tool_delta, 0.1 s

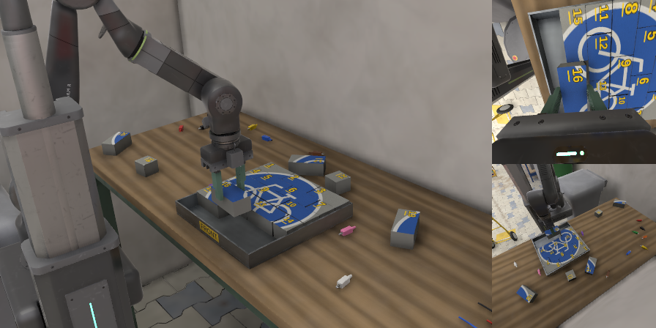R -80 604 1120, -1 100 0, 83 0 56, 48. Camera 1555, -3 43 90, 100 7 0

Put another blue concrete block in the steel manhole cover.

R495498501500499496490
